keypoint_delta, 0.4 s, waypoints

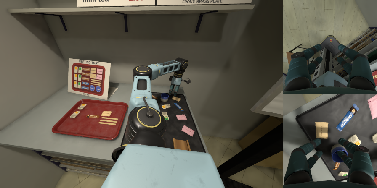R 252 431 599, -1 100 -2, -49 -2 -87, 42, tips 19 -29 131, 19 29 131, -19 29 131, -19 -29 131. L -247 244 -348, 0 100 0, -63 0 78, 40, tips 19 28 131, 19 -28 131, -19 -28 131, -19 28 131. Base. Head -83 37. Camera 1314, 0 60 80, 100 0 0

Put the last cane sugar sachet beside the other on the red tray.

R537544506505499503499502506t500500500i500500500m500500500r500500500 L500500500498500503504500496t500500500i500500501m500500501r500500501 B499499500 E501500
